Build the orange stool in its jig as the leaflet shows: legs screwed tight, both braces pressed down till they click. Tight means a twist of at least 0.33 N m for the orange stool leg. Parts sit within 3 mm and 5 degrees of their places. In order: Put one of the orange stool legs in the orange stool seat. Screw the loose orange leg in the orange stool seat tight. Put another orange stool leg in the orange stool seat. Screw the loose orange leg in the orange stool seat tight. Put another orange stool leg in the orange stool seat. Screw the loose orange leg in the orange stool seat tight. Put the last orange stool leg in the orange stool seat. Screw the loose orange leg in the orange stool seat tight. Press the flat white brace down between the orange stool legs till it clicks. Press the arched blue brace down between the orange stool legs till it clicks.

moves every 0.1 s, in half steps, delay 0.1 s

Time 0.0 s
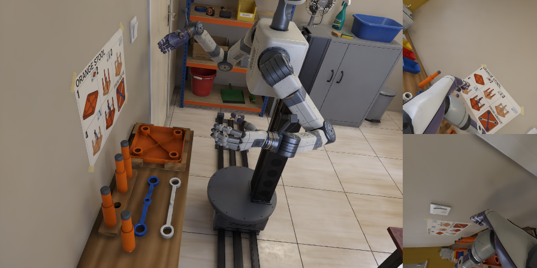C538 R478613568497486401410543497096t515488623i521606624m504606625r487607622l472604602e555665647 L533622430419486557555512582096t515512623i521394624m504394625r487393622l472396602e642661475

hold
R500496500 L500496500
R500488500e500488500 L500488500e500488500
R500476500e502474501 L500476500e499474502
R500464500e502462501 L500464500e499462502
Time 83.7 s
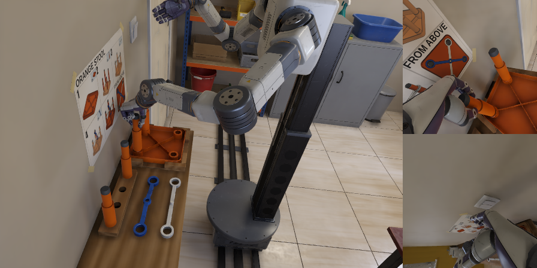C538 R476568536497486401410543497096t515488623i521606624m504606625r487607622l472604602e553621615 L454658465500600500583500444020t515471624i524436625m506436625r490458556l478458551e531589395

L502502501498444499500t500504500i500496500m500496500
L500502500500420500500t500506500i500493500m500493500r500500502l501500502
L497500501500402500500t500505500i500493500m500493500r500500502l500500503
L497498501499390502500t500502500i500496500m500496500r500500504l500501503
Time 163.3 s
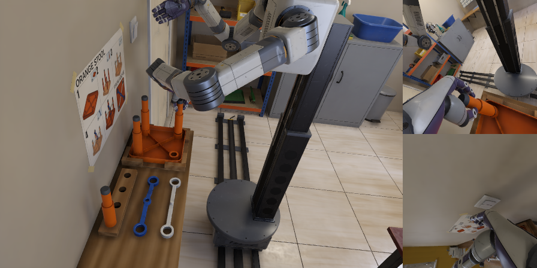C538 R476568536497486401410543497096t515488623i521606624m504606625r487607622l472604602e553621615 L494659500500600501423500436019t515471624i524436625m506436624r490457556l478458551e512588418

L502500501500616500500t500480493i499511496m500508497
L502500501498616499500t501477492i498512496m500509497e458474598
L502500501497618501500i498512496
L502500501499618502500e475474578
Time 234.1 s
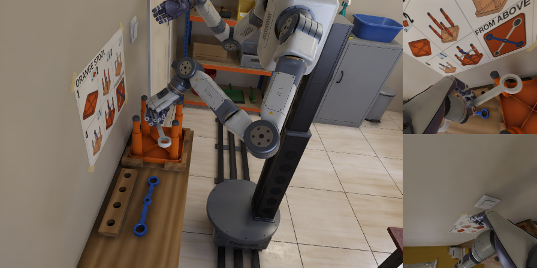C538 R476568536497486401410543497096t515488623i521606624m504606625r487607622l472604602e553621615 L476641452499600501591501541008t514466624i525443626m506442625r490458556l478459552e555614399

L490486609499468497500
L496494585498476499500
L498498563500484500500e448492546
L498498550502488501500t504478492i497512495r500499499l500499499e426440494
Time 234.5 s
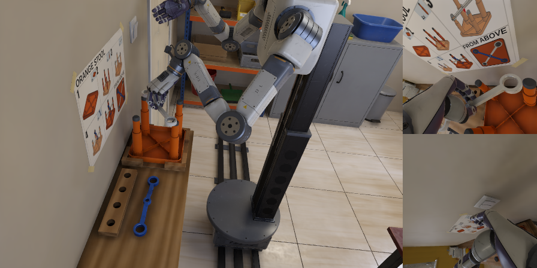C538 R476568536497486401410543497096t515488623i521606624m504606625r487607622l472604602e553621615 L474638472500600500581500558008t514466624i525443626m506442625r490458556l478459552e539623422

L497500539500488500500e403396467
L498502531499486497500e413400481
L499502529501488498500e434424501
L500500523501494498500e464460507
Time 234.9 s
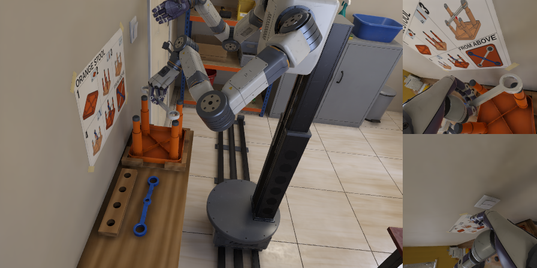C538 R476568536497486401410543497096t515488623i521606624m504606625r487607622l472604602e553621615 L473638479499600500576501564008t515466624i525443626m506442625r490457556l478458551e523607420

L501500511501498498500
hold
hold
hold
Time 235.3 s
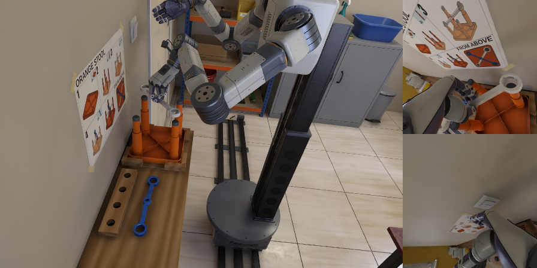C538 R476568536497486401410543497096t515488623i521606624m504606625r487607622l472604602e553621615 L473638482500600500574500567008t515466624i525443626m506442625r490457556l478458551e518602421

hold
hold
hold
L502500501500498500500
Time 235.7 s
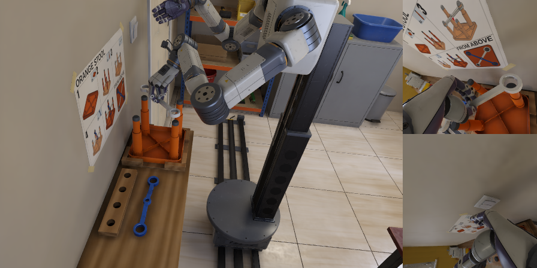C538 R476568536497486401410543497096t515488623i521606624m504606625r487607622l472604602e553621615 L473638482500600500574500567008t515466624i525443626m506442625r490457556l478458551e518602421

L500508500502494501500
L499518502501492503500
L499526502501492503500
L499530502502492501500t505478492e502508505
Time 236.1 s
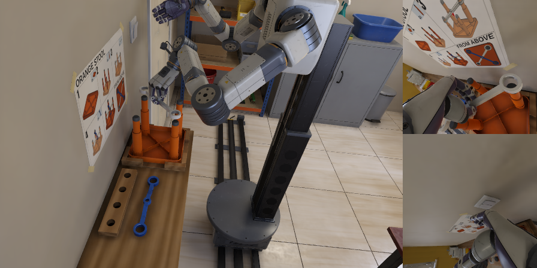C538 R476568536497486401410543497096t515488623i521606624m504606625r487607622l472604602e553621615 L473641482499600501572500570008t515466624i525443626m506442625r490457556l478458551e519603422

L499532502
L500532500
L500534500
L501538498
